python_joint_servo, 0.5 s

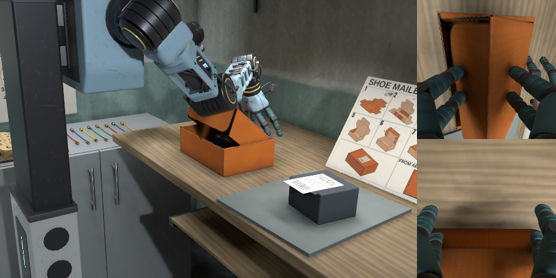R joints 43 -10 -40 61 7 -85 131, 582 20 957, 34 -1 -94, -2 -100 0, 112, tips 18 -66 131, 19 66 131, -19 67 131, -19 -67 131. L joints 71 41 -84 123 57 -89 -100, 428 98 1041, 30 -1 -95, 95 -2 31, 52, tips 19 34 131, 19 -34 131, -19 -35 131, -19 34 131. Torso joints 830. Base. Camera -339 -1060 1376, 53 79 -31, 83 -55 1
right.servo_j([0.747, -0.181, -0.694, 1.060, 0.118, -1.484, 2.285])
right.gripper.move(0.112)
right.move_thumb(0.018, -0.066, 0.131)
right.move_index(0.019, 0.066, 0.131)
right.move_middle(-0.019, 0.067, 0.131)
right.move_ring(-0.019, -0.067, 0.131)
left.servo_j([1.244, 0.717, -1.470, 2.151, 0.994, -1.552, -1.751])
left.gripper.move(0.052)
left.move_thumb(0.019, 0.034, 0.131)
left.move_index(0.019, -0.034, 0.131)
left.move_middle(-0.019, -0.035, 0.131)
left.move_ring(-0.019, 0.034, 0.131)
torso.move(0.830)
base.move(0.000, 0.000, 0.000)

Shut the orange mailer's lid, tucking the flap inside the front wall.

right.servo_j([0.747, -0.181, -0.694, 1.059, 0.119, -1.484, 2.283])
right.move_thumb(0.019, -0.066, 0.131)
right.move_index(0.019, 0.065, 0.131)
right.move_ring(-0.019, -0.066, 0.132)
left.servo_j([1.189, 0.718, -1.538, 2.160, 0.838, -1.496, -1.705])
left.move_index(0.019, -0.034, 0.130)
left.move_middle(-0.019, -0.033, 0.131)
